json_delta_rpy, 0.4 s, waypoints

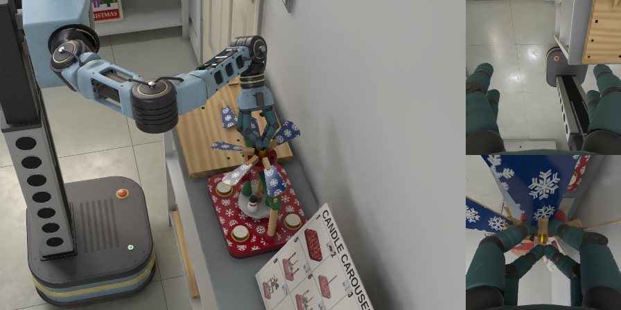R 477 -415 262, 3 -61 -79, 100 6 -1, 7, tips 19 -12 130, 19 11 131, -19 7 131, -19 -4 131. L 402 254 320, 0 0 -100, 0 -100 0, 112, tips 19 66 131, 19 -66 131, -19 -66 131, -19 66 131. Base. Camera 125 -1450 1475, 17 63 -76, 97 -22 4

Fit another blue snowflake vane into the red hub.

{"right": {"position": {"x": 0.2, "y": -0.3, "z": -0.5}, "grip": 0.10, "thumb": {"thumb_x": 0.0, "thumb_y": -3.2, "thumb_z": 0.1}, "index": {"index_x": 0.0, "index_y": 3.5, "index_z": 0.2}, "middle": {"middle_x": 0.0, "middle_y": 3.3, "middle_z": 0.1}, "ring": {"ring_x": 0.0, "ring_y": -3.3, "ring_z": 0.2}}, "left": {"position": {"x": 0.1, "y": 0.7, "z": -0.2}}, "base": {"forward": -0.1, "left": 0.0, "turn_left": 0.0}}
